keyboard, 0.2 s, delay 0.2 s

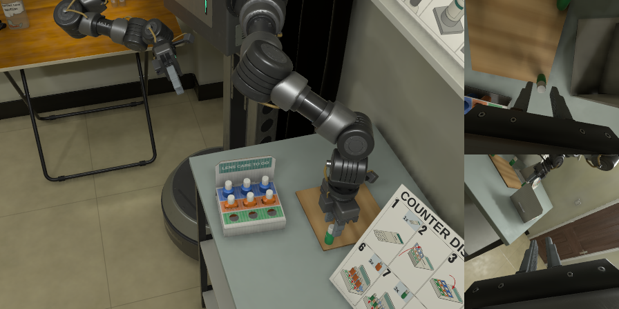R -137 922 1168, 34 26 -90, -19 -92 -34, 17. L 264 1023 769, 0 100 0, 27 0 -96, 36. Base. Camera 1964, 1 71 70, 100 -2 0

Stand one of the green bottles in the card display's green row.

L> x23
